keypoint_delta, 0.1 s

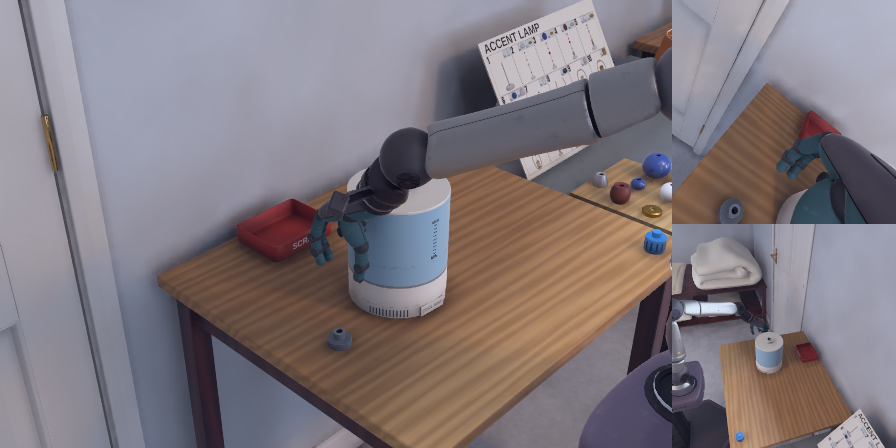R -9 726 1093, -1 100 0, -69 0 72, 55, tips 15 12 124, 24 81 125, 7 82 125, -10 40 66, -22 40 59. Base. Camera 867, -1 52 86, 100 2 0

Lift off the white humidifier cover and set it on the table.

R517436524504500496497500503t500500500i500500500m500500500r500500500l500500500
